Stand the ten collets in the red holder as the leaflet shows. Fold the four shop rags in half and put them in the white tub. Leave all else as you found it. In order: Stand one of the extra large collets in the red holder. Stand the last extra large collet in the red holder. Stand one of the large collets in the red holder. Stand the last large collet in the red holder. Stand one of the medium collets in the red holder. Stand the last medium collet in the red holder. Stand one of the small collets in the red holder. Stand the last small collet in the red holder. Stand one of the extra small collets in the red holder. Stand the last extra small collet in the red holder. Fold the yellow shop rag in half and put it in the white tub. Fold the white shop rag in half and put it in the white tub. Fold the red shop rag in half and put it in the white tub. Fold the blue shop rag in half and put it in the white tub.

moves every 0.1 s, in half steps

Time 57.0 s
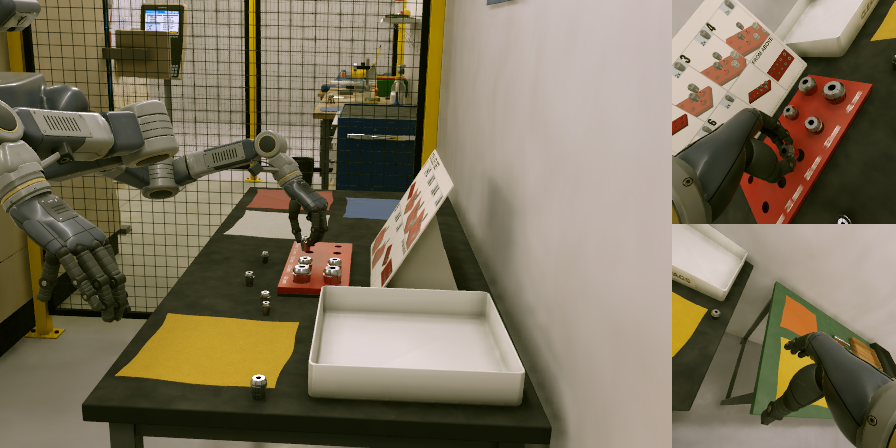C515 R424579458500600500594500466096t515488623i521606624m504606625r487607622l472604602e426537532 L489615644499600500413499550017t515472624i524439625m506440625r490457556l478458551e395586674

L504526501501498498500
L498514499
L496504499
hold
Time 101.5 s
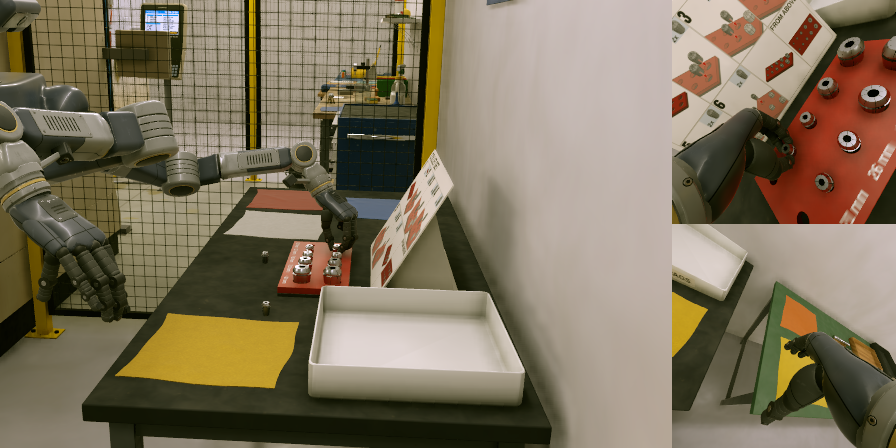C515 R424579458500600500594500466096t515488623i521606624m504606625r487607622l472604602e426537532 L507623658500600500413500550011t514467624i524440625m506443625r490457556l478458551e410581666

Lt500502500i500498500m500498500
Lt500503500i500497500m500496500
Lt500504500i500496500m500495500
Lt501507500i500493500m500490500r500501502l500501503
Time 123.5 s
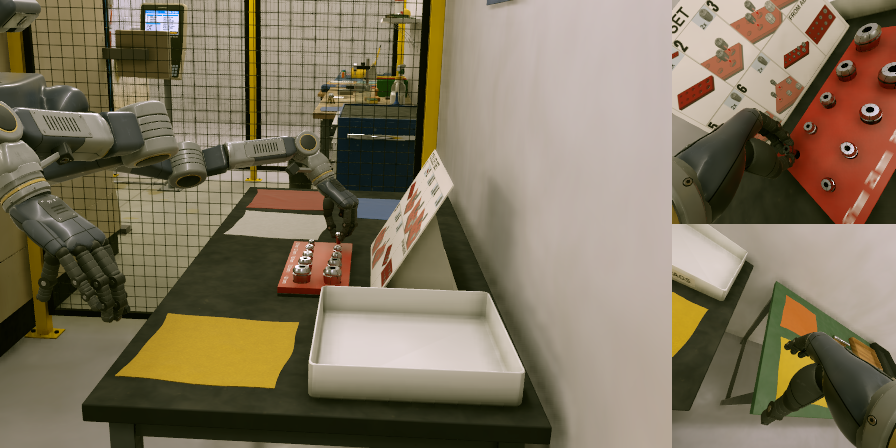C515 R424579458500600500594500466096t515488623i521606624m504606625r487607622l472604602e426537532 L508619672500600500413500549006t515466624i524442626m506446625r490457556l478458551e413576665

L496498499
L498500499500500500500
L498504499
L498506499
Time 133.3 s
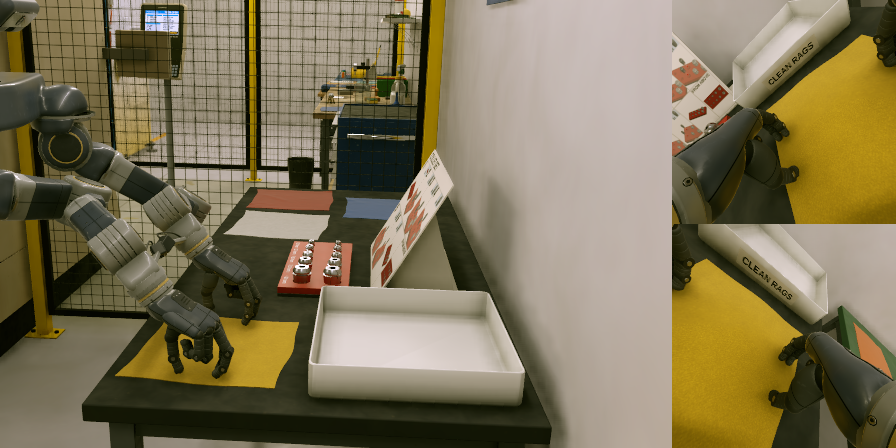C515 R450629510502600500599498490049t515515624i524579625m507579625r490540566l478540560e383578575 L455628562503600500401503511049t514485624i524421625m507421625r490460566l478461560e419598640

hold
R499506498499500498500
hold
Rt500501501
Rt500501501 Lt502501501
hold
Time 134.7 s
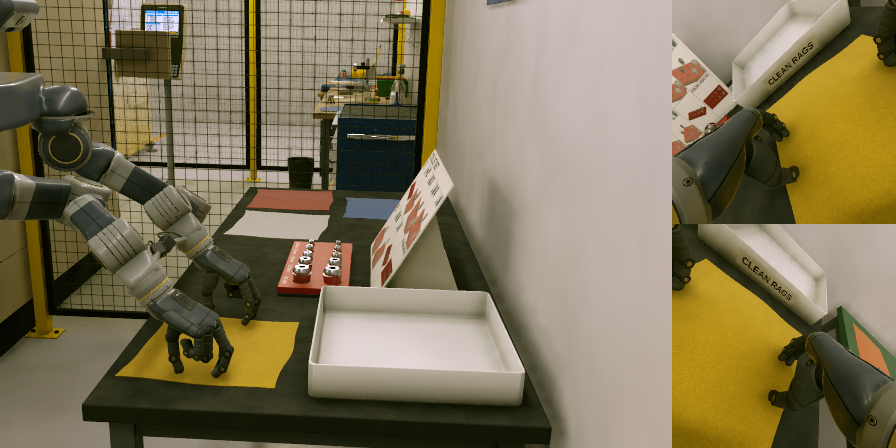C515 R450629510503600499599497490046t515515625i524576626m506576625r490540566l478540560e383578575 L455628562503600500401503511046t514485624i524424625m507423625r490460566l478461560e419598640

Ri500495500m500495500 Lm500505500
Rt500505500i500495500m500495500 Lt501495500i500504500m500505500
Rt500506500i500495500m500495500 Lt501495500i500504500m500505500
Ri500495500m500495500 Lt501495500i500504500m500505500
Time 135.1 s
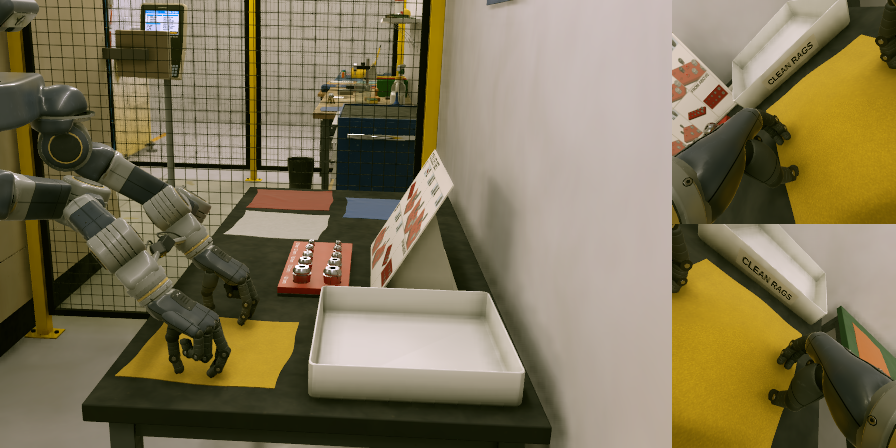C515 R450628510503600499599497490039t515516625i524570626m506570625r490540566l478540560e383578575 L455628561503600500401503511039t514483625i524429625m507430625r490460566l478461560e419598640

Rt500502499i500495500m500495500 Lt501494500i500504500m500505500
Ri500495500m500495500 Lt501494500i500504500m500505500
Ri500494500m500495500 Lt501497500i500504500m500505500
Rt500502500i500494500m500495500 L500502500t501498499i500504500m500505500
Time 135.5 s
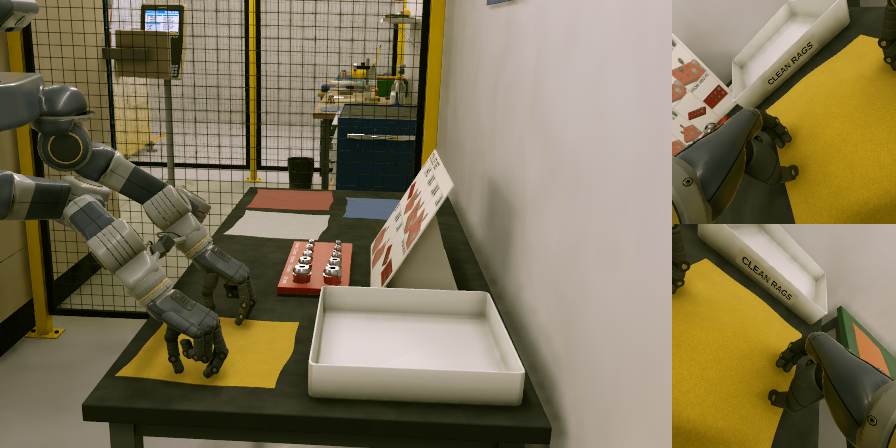C515 R450629510503600499599497490034t515515624i524564626m506564625r490540566l478540560e383578575 L455628561503600500401503511034t514483625i524434625m507436625r490460566l478461560e419598640

Ri500494500m500495500 Li500504500m500505500
Ri500494500m500495500 Li500504500m500505500
R498504499i500494500m500495500 Lt501498500i500504500m500505500
Ri500494500m500495500 L501502498i500505500m500506500
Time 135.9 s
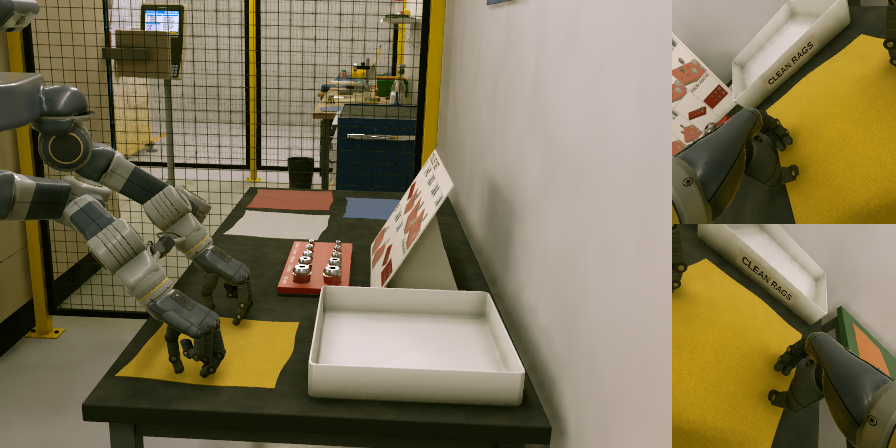C515 R450629510503600499599497490027t515515624i524556626m506558625r490540566l478540560e383578575 L455629562503600500401503511028t514483624i524439625m507442626r490460566l478461560e419598640

Ri500494500m500495500 L501504498i500505500m500506500
Ri500494499m500495500 Li500505500m500506500
Ri500493499m500495500 Li500505500m500506499
Rm500494500 Li500505500m500507499
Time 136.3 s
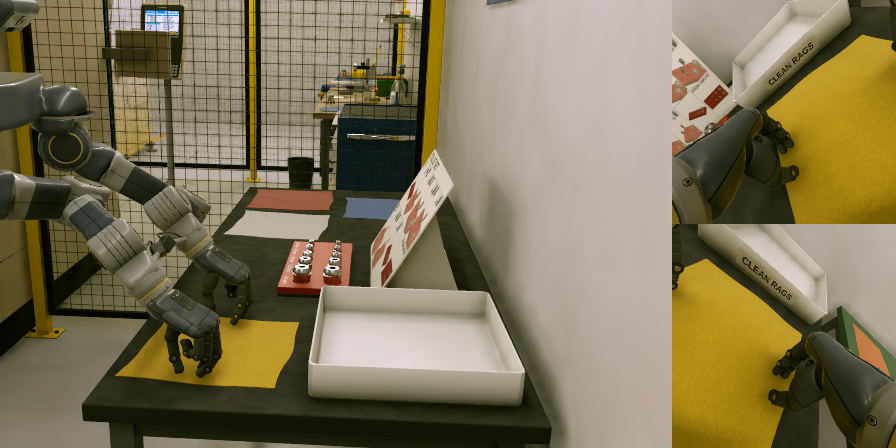C515 R450629510503600499599497490020t515515624i524549625m506552626r490540566l478540560e383578575 L455629562503600500401503511023t514484624i524445625m507448626r490460566l478461560e419598640

Rm500494500 Li500505500m499501499
R501506498t500512499i499498499m499497498 Li500505500
Rt501525496i497493497m499492495r500500497l501500498 Li500505499
Rt503537491i496488495m498488492 Lt501494500i499502499m500501500
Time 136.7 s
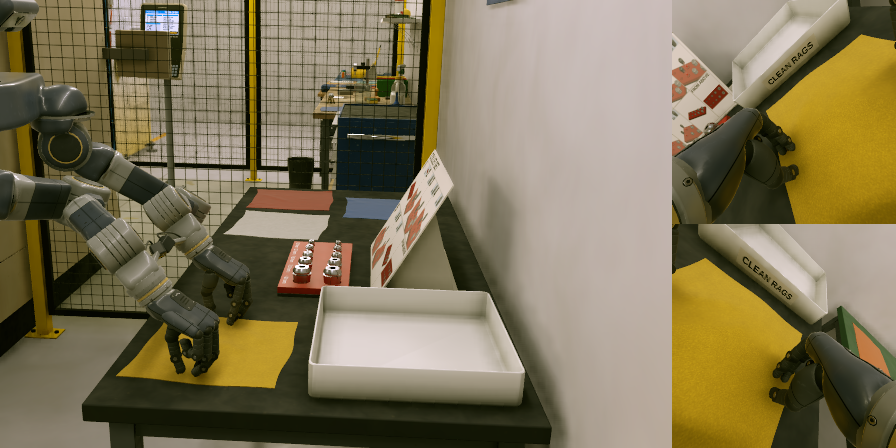C515 R450629510503600499599497490002t515527624i522543623m506544622r490540565l479540559e383578575 L455629562503600500401503511019t514483624i524451625m506448625r490460566l478461560e419598640

R501504498t503537488i496488494m499488493r500500497l501500497 Lt502483497i498505497m500507497r500500499l501500499
Rt503523491i497490495m499491496r500500497 Lt503471493i497509496m499512494r500500497l501500497
R500502500t503522491i499488494r500500497l501500498 Lt504463489i496513494m499514492
R498504499t503522491r500500497l500500498 Lm499510495r500500497l501500497
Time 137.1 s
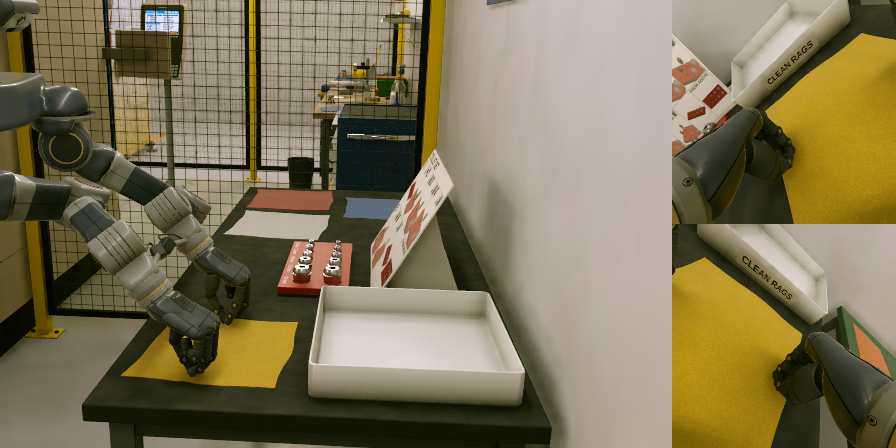C515 R450629510503600499599497490000t515535622i522542623m505538621r490540561l479540556e383578575 L455629562503600500401503510000t516463621i523456623m505458620r490460563l479461557e419598640

R498498499t503524491i496490495r500500497l500500498 Lt499506504i501497502m501495505r500500503l500500502
Rl500500498 L498498499500500500500t499503504i500497502m501495505r500500503
Rt503524490r500501497l500501498 Lt499500503
Rm499494496l500501498 L496502499t499497501
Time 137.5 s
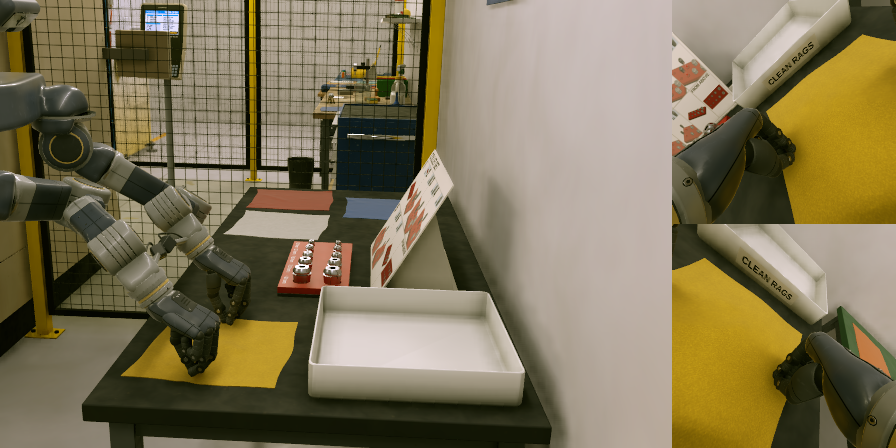C515 R450629510503600499599497490000t516536622i522543623m505539621r490540558l479540553e383578575 L455629562503600500401503510000t516463624i524453625m506454625r490460566l479461559e419598640

Rl500501498 Lt499495501
Rr500501499 Lt499495500
R498496499l500501499 L498500499t499494500
R498490499r499501499 L498494499t500492499
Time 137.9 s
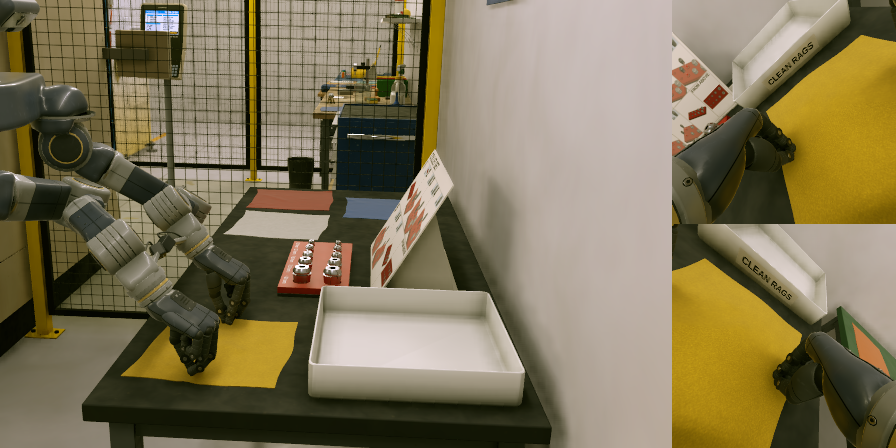C515 R450628510503600499599497490000t516536622i522543623m505539621r490541557l478541551e383578575 L455628561503600500401503510000t515461626i524452625m506453626r490460566l479461559e419598640

R498486499r499501499 L498488499
R498484499r499501499 L498486499t500489496i498505498m500505497
R496482499r500501499 L496484499t502478490i496511495m499511494r500500497l500499498
R496482499i497493495m500498496 L497484497t503468483i494516492m498515490l501500497
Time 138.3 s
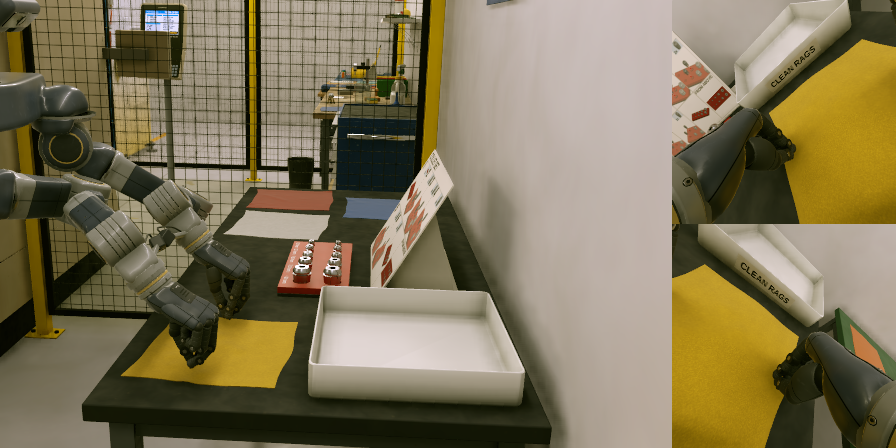C515 R450625510503600499599497490000t516536622i522543623m505539621r490542556l478542551e383577575 L455625562503600500401503510000t515458625i524454624m505454625r490460564l479461558e420597640

R498488499502500501500r500501500 L499488498t499499499i499497501m500496500r500500497l501500497
Ri497492495 Lr500499499l500500499
Rt501513495i496495498m500500499r500501498l500501498 L498498499t501492498i499502499m500500499r500499501l500500501
Rt499502499i497499499m501504502 Lt502483493i498508496m500506496r500500497l500500498
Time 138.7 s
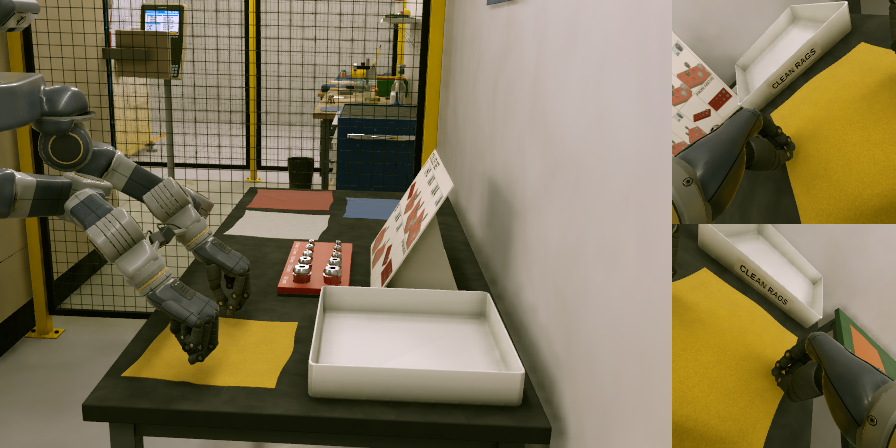C515 R450624510503600500599497490000t516542621i524548625m505541620r490543555l478542550e384576575 L455624561503600500401503510000t515456624i524450626m506451625r490459563l479461557e420597639

Rt499492502i498502501m501507504 Lt501488496i498506498m500504498r500500497l501499498
Rt499492502i500501500m501507504r500500501l501499501 Lt500497499i499502499m500501500
Rr500499503l501499503 Lt500500499i499502499m499499500r500499498l500499498
Rr500499504l501498504 Lt500500499i500501499m500499500r500499500l499500500
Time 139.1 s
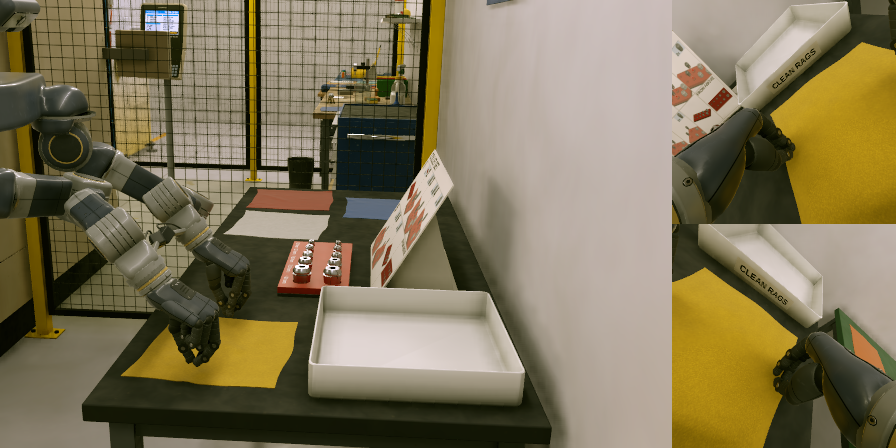C515 R450624510503600500599497490000t515534623i523549625m506548624r490543556l478542551e384576575 L455624561503600500401503510000t515458624i524451625m506451625r490459560l479460554e420597639

Rt499500501i501502501m500503501r500497511l501497509 Lm500499500r500500502l500500502
Rt499502501m500502501 Lt500496499i500499500m500500501
Rt500503501i500501500 Lm499500500
Rt500504501 Li501497501
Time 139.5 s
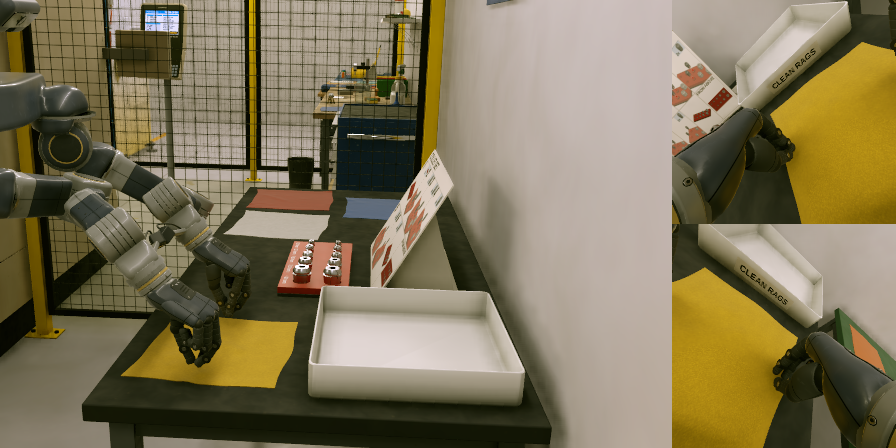C515 R450624510503600500599497490000t515536624i524550625m506551625r490540566l479539559e384576575 L455624561503600500401503510000t515458624i524451625m505451625r490459562l479460556e420597639

Rt500505500 Lt500505501i503486504m500495502r500501501
Rt500505500 Lt499525503i504470504m500479505r500503517l502504506
Rt500505500 Lt498537502i500455500m500459504r498487547l501501530
Rt501512495i498495498m500494497r500500498l500500499 Lt501541500i497460498m499453500r494451557l497476549
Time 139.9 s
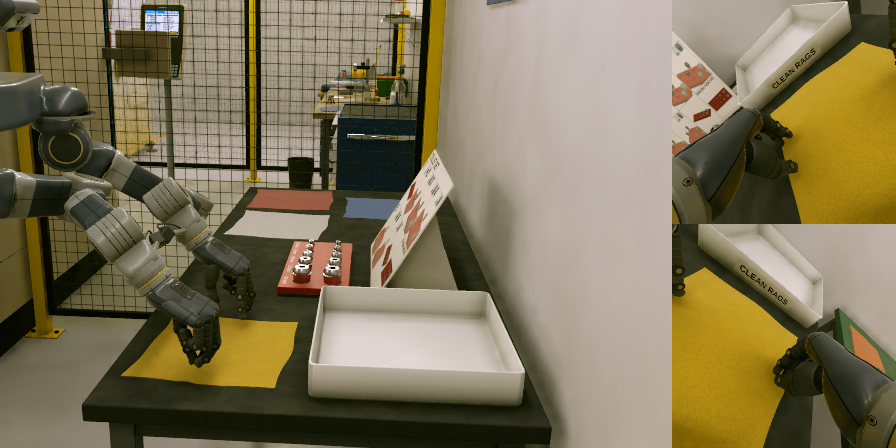C515 R450624510503600500599497490000t515540625i524551625m506551625r490540566l479539559e384576575 L455624561503600500401503510050t514485627i526417629m505421630r489458596l481465575e420597639

Rt503524489i497488495m499488493r500500497l500500497 Lt501535496r496432540l491438540
Rt504529485i496485494m498485492r500500497l501500497 Li496486497r499446513l490439518
Ri496486494m498487492r500500497 Li498490497m499492497r502479500l497462498
Rt503525486i495488494m498488493r500500497l501501497 Lr501492498l500486494
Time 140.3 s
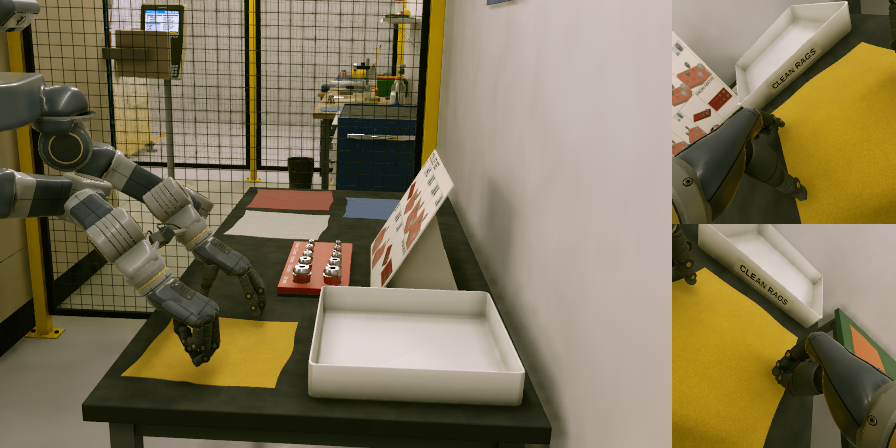C515 R450624510503600500599497490000t516545623i525549625m507548624r490540563l479539556e384576575 L455624561503600500401503510096t515512623i521396625m504396626r487397622l471401605e420597639

Rt502520489i496490495m498493496l500500498 Lt500501500l501493496
Rt502513494i499500500m498496497r500499500
Rt500487503i502524505m499515504r500497516l502497508 Lr500499500
Rt499462505i500543503m500537506r498512547l502499531
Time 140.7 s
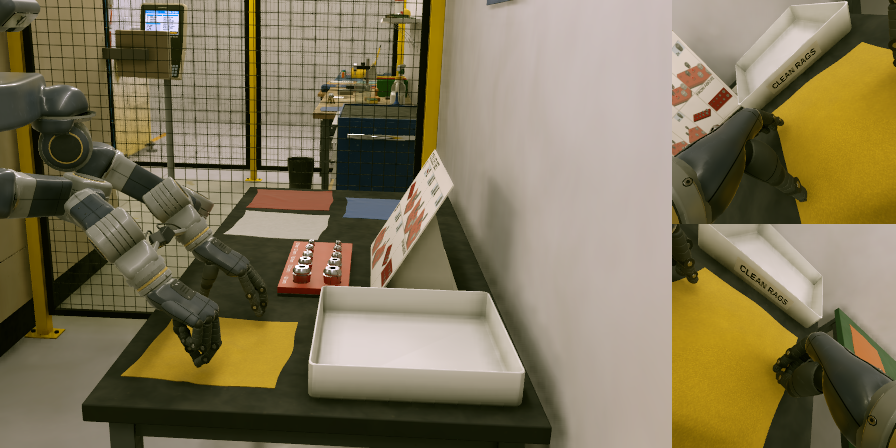C515 R450624510503600500599497490002t516542623i526562628m505555626r491536570l480537560e384576575 L455624561503600500401503510096t515513623i521394624m503394625r487393621l472397603e420597639

Rt496445501i498548498m499555502r497545559l498525551
Rt500457499i497531496m498541499r497563542l491563540
Rt501476496i497519495m499522497r499550515l492561518
Rt502489497i498508497m500509497l496538497
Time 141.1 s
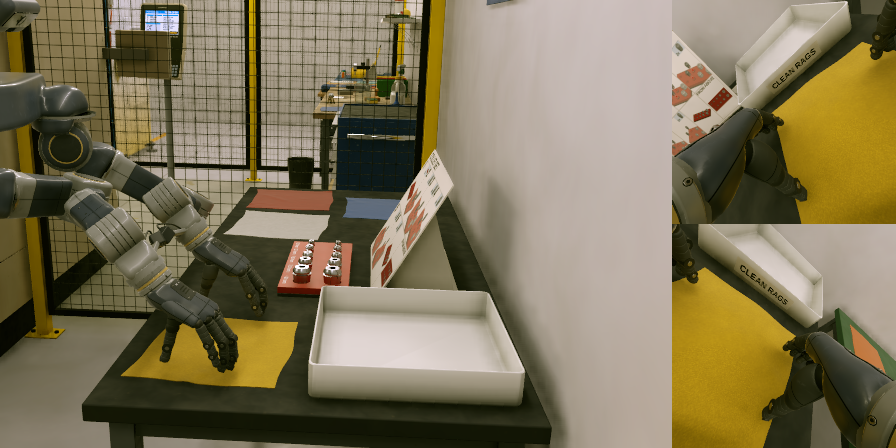C515 R450624510503600500599497490095t515492624i523602625m503603627r487593623l473589609e384576575 L455624561503600500401503510096t515512623i521394624m503394625r487393622l472397603e420597639

Rr500512498l500511496
Rt500497499i499501500r500509499l500507496
Rt500499500i499498501m500500499
R498500499i499499501m500499500l499505497 L498500499
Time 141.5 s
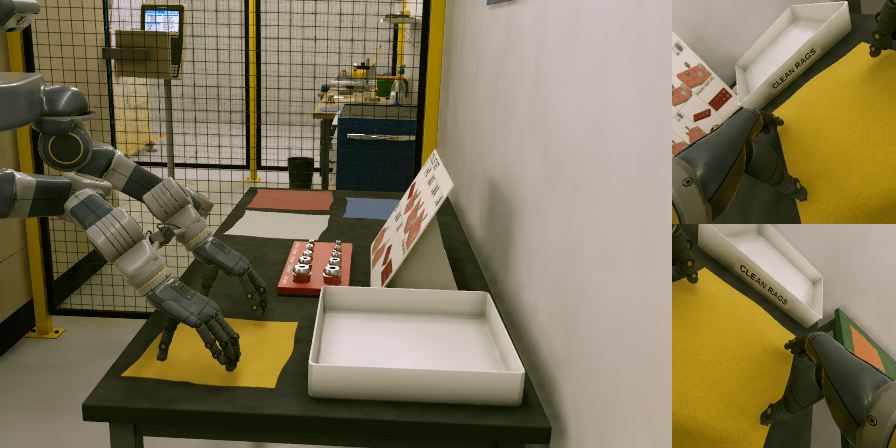C515 R450624510503600500599497490096t515487623i521605624m504607625r487607622l473601604e384576575 L455624561503600500401503510096t515512623i521394624m503394625r487393622l472397603e420597639

R500506500500502500500 L500506500499500502500
R502514501499502502500i500501500 L501512498
R502516501 L501514498
R500514500 L501512498
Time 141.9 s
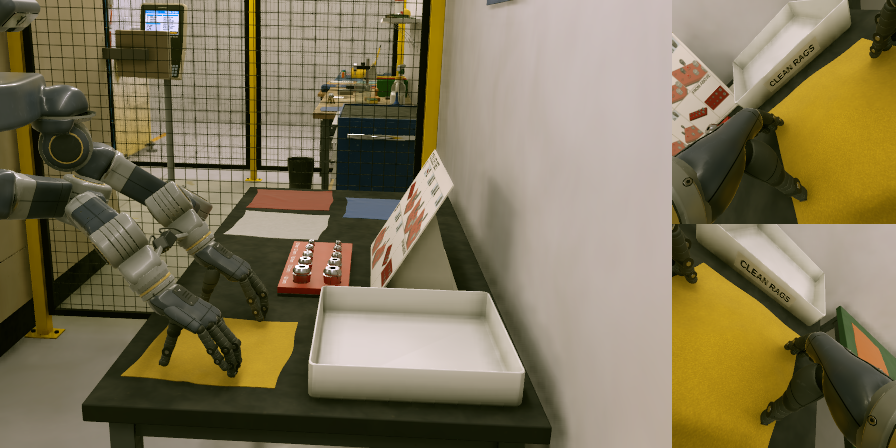C515 R450627510502600500599498489096t516488623i521605624m504606625r487607622l473601604e383577575 L456627561502600500401502510096t515512623i521394624m503394625r487393622l472397603e419598639

R500508500
L498502499
hold
hold
hold
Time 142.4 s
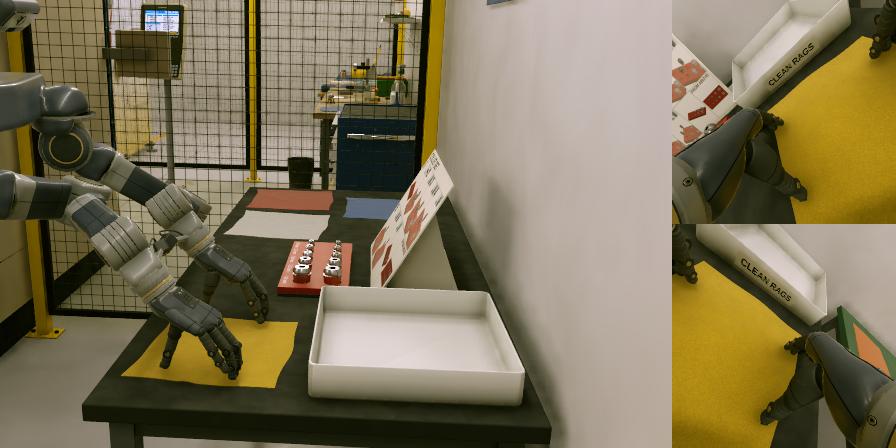C515 R451628510502600500599498489096t516488623i521605624m504606625r487607622l473601604e383578575 L456628561502600500401502510096t515512623i521394624m503394625r487393622l472397603e419598640

R498502499 L498500499
R498504499 L498502499
R498506499
R498506499 L498502499
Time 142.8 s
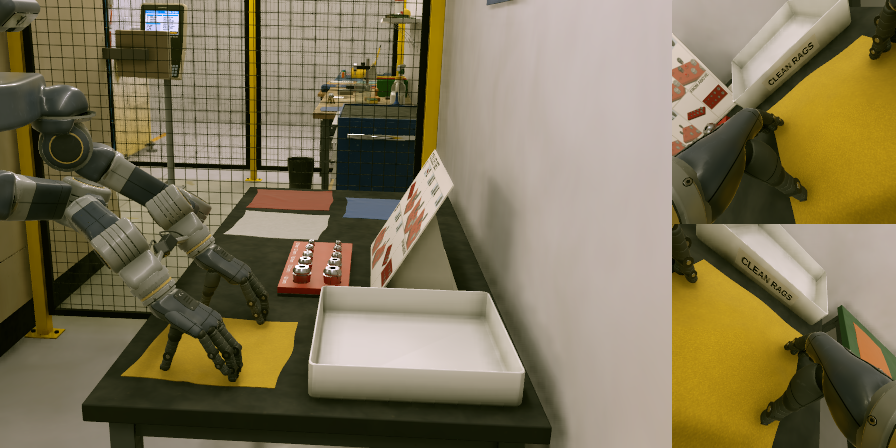C515 R451629510502600500599498489096t516488623i521605624m504606625r487607622l473601604e383578575 L456628561502600500401502510096t515512623i521394624m503394625r487393622l472397603e419599640

R498506499
R499506498
R499508498 L499502498
Rm500501500
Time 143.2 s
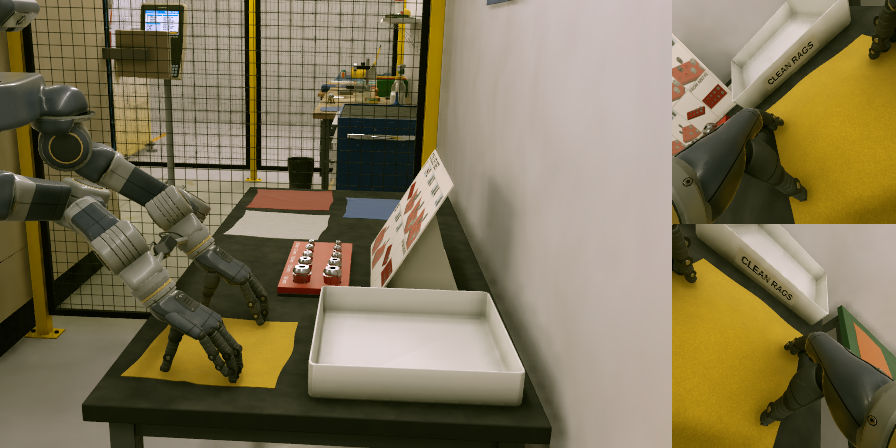C515 R451629510502600500599498489096t515487623i521605624m504606625r487607622l473601604e383579575 L455629561502600500401502510096t515512623i521394624m503394625r487393622l472397603e418599640

R496506499t499501500 L499502498
L500502500
L500502500m501500500
hold
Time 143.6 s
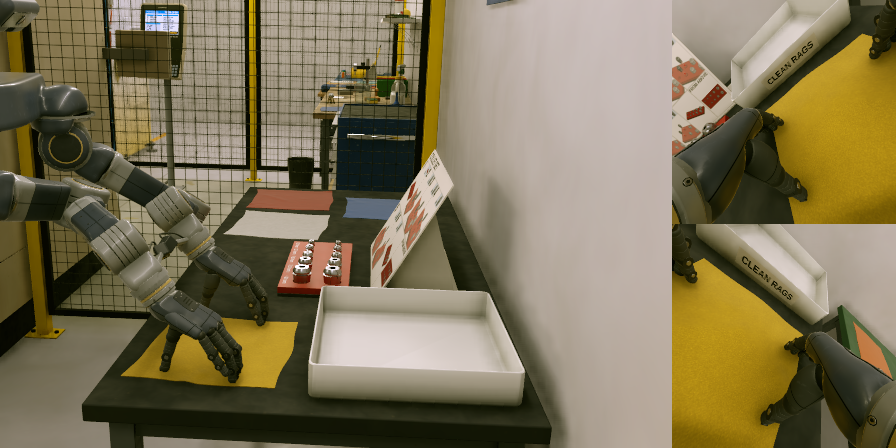C515 R451629511502600500599498489096t515487623i521605624m504606625r487607622l473601604e383579575 L456629561502600499401502510096t515513623i521394624m504394625r487393622l472397603e418599640

Rt500502501 L499502498502500501500t500499500
Rm501501501
hold
hold
hold
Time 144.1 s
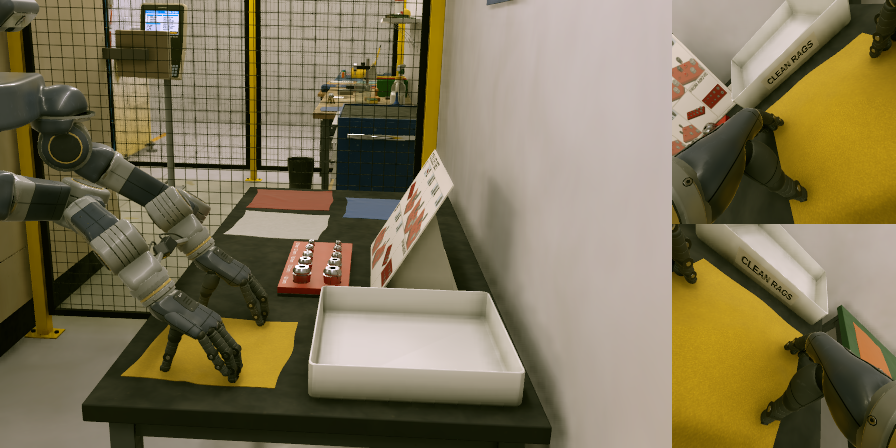C515 R451629510502600500599498489096t515488623i521605624m504606626r487607622l473601604e383579575 L456629561502600500401502510096t515513622i521394624m504394625r487393622l472397603e419599639

Lt500498501
Rt499501500
hold
Rm500501500
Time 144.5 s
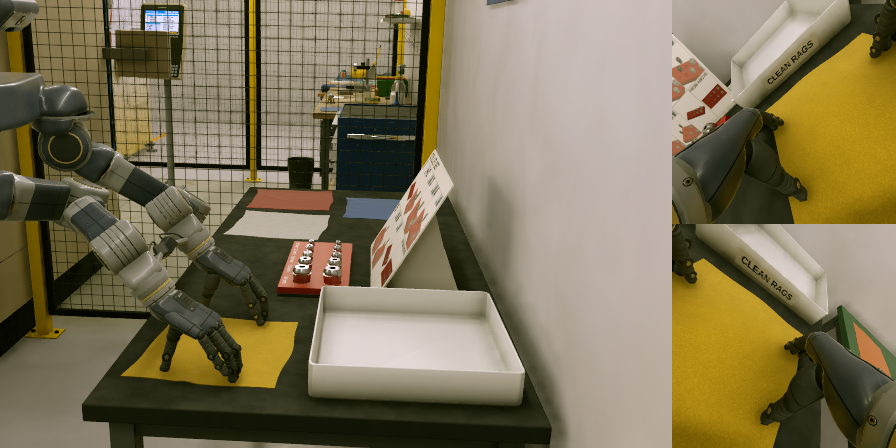C515 R451629510502600500599498489096t515487623i521605624m504606626r487607622l473601604e383579575 L456629561502600500401502510096t515512623i521394624m504394625r487393622l472397603e419599639

Rt500504502i500497501m500496500r500496500l499501500 Lt500495501i500503501m500504500r500504500l500502501
Rt500510503m500499500r500493500l499499501 Lt500488503i499506502m500504501r500506500l500503502
R499506498t500514503i500496501m500497500 Lt500476504i499512503m500507501
Rt500522504i500494502m500495501 L498504499t501471504i499515503m500511501r500506500l500503502
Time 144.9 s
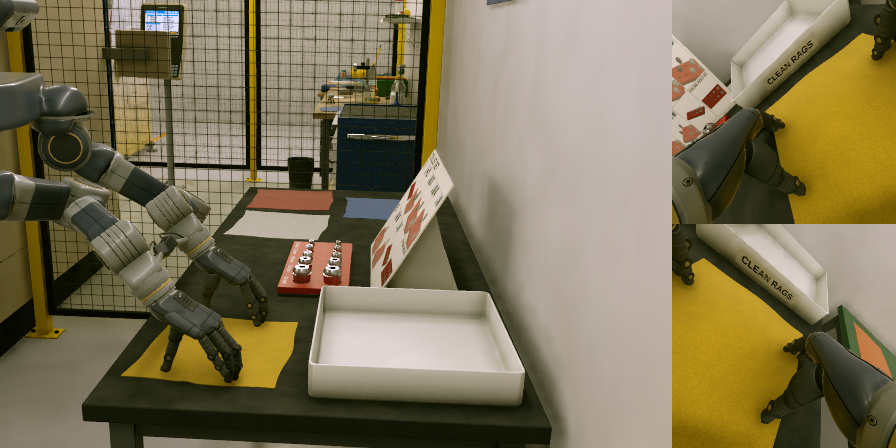C515 R450629510502600500599498489096t515490624i521600626m504606625r487600622l472600605e383579575 L455629561502600500401502510090t514505625i521402627m504397626r487399622l472400605e419599639

Rt500530503i500490502m500492501 Lt501482503i500508501m500508500
R501506498 L502506499500500500500t501491502i500502500r500505500l500503502
R502506499t501519502i500497501m500496501r500499500l500499500 L504506499t501497500i500499499r500504500l500502501
Rt501511501i500501500m500499500r500498500l500498501 Lt500499500i500497499m500499500
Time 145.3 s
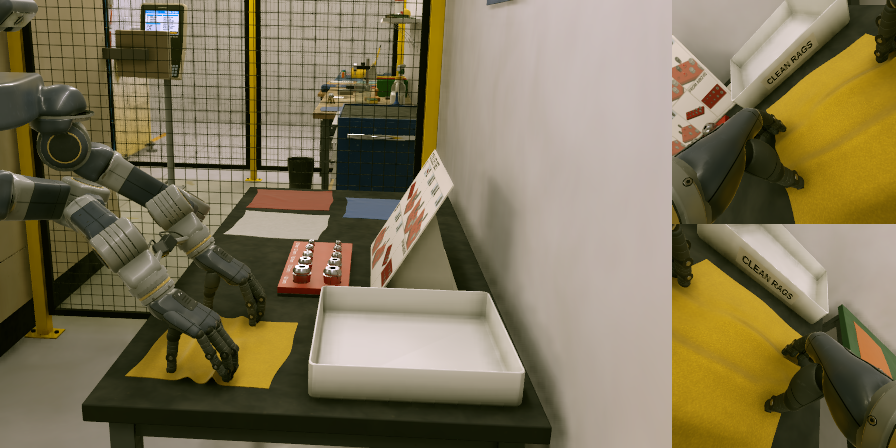C515 R450629510501600500599499489080t515502626i521593627m504600626r487600622l472599605e383578575 L455629561501600500401501511079t515499626i521408627m504404625r487404622l472404607e419599639

Rt501505500i500503499 Lt500501499i500496499
Rt501502500i500505499m500501500 L501504498r500501500
Rt501501500i500505499m500502500r500499500 Lt500501500l500501500
Rt501503500i500503499m500501499r500498500 Li500499500r500501500
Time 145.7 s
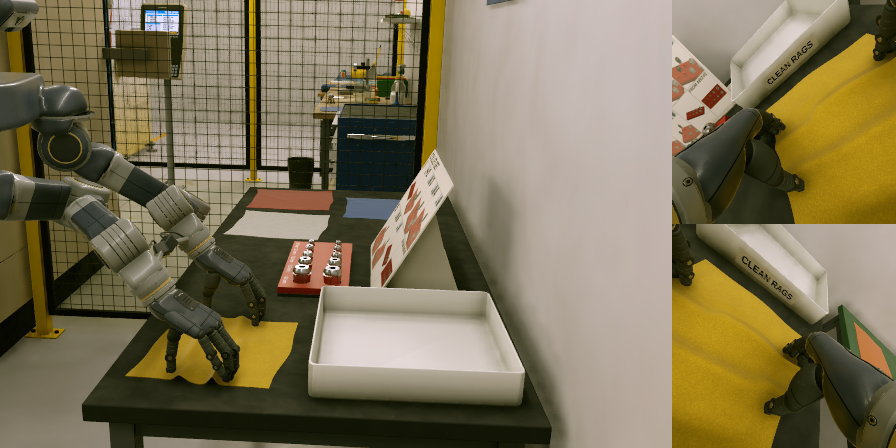C515 R450629510501600500599499489085t515499625i521599626m504599626r488598622l472597606e383578575 L456629561501600500401501511083t515502625i521404626m504404625r487406622l473406607e419599639

Rt501510501i500497501m500500499 Lt500501500i500499500r500499500l500499500
Rt501518501i500493501m500498500 Lt500502499i500498499m500498500r500497500l500497499
Ri500493501r500499500l500499500 Lt500503500m500500499
Rt501514501i500495501 Lt500497500i500501500m500502500r500503500l500502501
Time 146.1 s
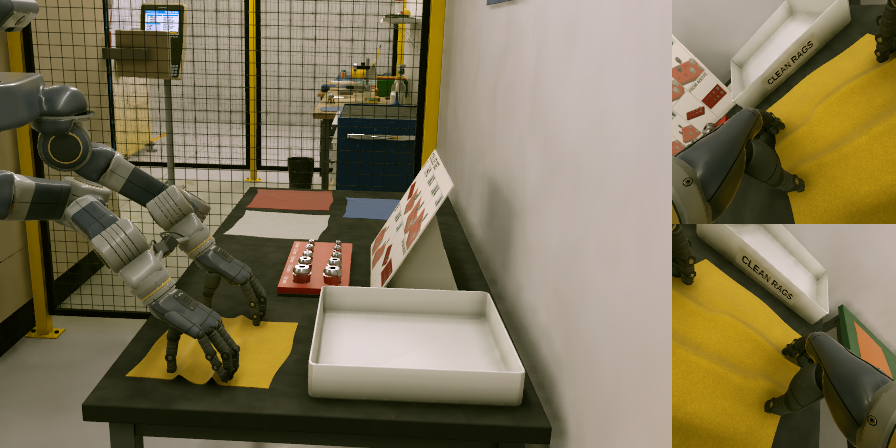C515 R450629510501600500599499489080t514501625i521594627m504599625r488597622l472597606e383578575 L456629561501600500401501510085t515503625i521402625m504403625r487404622l472403606e419599639

R501504498t501510500i500500499m500499500 Lt501492501i500505501m500504500l500504502
Rt501507500i500502499 L498506499t500495501i500504501
R502506499t501504500r500499500 Lt500497500i500502500m500502500r500502500
Rt500503500r500498500l500502499 L499504498t500498500i500499500
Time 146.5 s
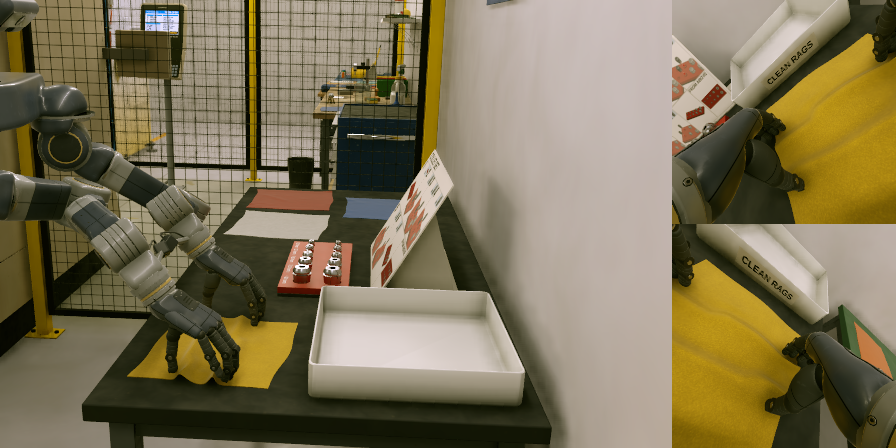C515 R450629510501600500599499489079t515502625i521595626m504598625r488596622l473593608e383578575 L456629561501600500401501511081t515502625i521406626m504405625r487408622l472407608e419599640

Rt501502500i500501499 Lt500499500
Ri500502499r500498500 Lt501500500m500501500r500501500l500501500
Rt501502500l499502499 L498504499
Ri500501500r500498500 Lt501500500i500499499
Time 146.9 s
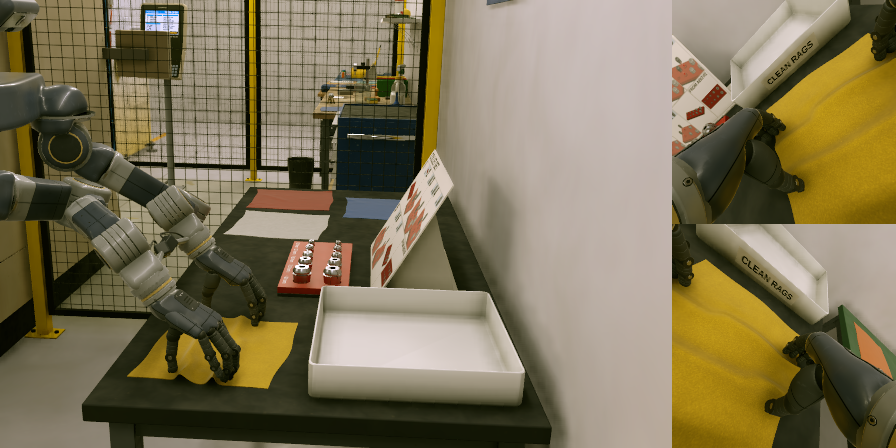C515 R451629510501600500599499489081t515501624i521596625m504597625r488594622l473591608e383578575 L456629561501600500401501511082t515503625i521405626m504406625r488409622l472408608e419599640

Rt501504500i500499500 Lt500498500
Rt501507501i500497501m500499500l499503499 Lt501487501i500505500m500504500
R498506499 Lt501475501i500512501m500507500r500501500
Rt501506500r500499500l499502499 Lt501472500i500513501m500509500l500501501
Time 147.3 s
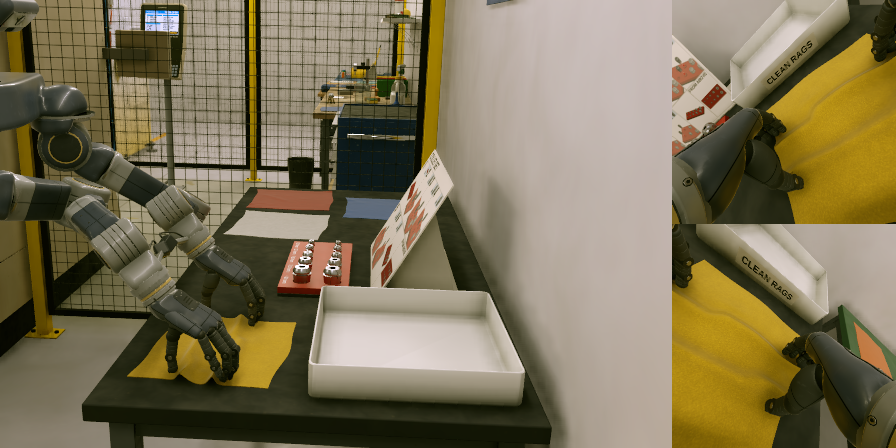C515 R450629510501600500599499489078t514502625i521594626m504597625r488592622l473592608e383578575 L455629561501600500401501511071t514497625i521412626m504410625r488410622l472408608e418599640

Rt501507500i500499500m500498500 Lt501478500i500508500r500502500l500502501
Rt501509500i500497500 Lt501488499i500502500r500504500l500504501
Rt501508501i500498500 L504506499t501494499i500500499m500502500r500506500l500506501
Rt501506501r500499500 Lt501496499i500499499m500502500r500507500l500506500
